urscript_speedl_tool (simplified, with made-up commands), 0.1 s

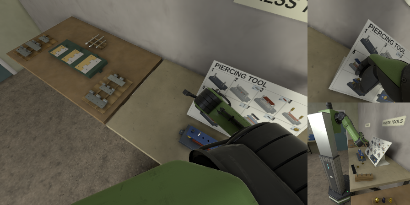R 243 591 333, 2 100 1, 69 -3 72, 23, tips 15 28 125, 24 65 125, 6 66 126, -10 41 66. Base. Camera 729, 0 86 51, 100 0 0

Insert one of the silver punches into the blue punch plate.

speedl(in_tool([0.000, 0.000, 0.000, 0.00, 0.00, 0.00]), a=5)
rq_move(195)
set_thumb([0.000, 0.000, 0.000])
set_index([0.000, 0.000, 0.000])
set_middle([0.000, 0.000, 0.000])
set_ring([0.000, 0.000, 0.000])
set_base([-0.002, 0.000, -0.20])
